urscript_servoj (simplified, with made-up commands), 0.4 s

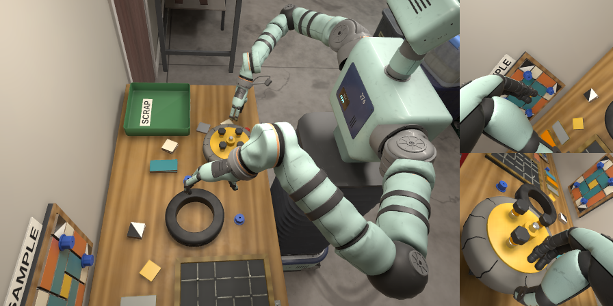R joints 32 69 -50 124 81 -55 14, 360 -186 1021, -1 0 -100, 53 85 0, 33, tips 13 17 104, 20 62 105, 5 62 105. L joints 78 79 -51 109 108 -97 79, 488 277 1310, 0 0 -100, -100 0 0, 81, tips 13 10 103, 20 -89 104, 5 -89 105. Torso joints 408. Base. Camera 523 581 1898, -11 -55 -83, -99 7 9
right: servoj([0.5569, 1.2015, -0.8777, 2.1638, 1.4160, -0.9575, 0.2524])
right: rq_move(151)
right: set_thumb([0.013, 0.017, 0.104])
right: set_index([0.020, 0.062, 0.105])
right: set_middle([0.005, 0.062, 0.105])
left: servoj([1.3675, 1.3821, -0.8967, 1.9010, 1.8789, -1.6975, 1.3734])
left: rq_move(0)
left: set_thumb([0.013, 0.010, 0.103])
left: set_index([0.020, -0.089, 0.104])
left: set_middle([0.005, -0.089, 0.105])
set_torso([0.408])
set_base([0.000, 0.000, 0.0000])

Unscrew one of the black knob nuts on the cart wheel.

right: servoj([0.6943, 0.9584, -0.8949, 2.0826, 1.1954, -1.2158, 0.7833])
right: set_thumb([0.012, 0.016, 0.104])
left: servoj([1.3709, 1.3841, -0.8957, 1.9023, 1.8831, -1.7002, 1.3750])
set_torso([0.407])
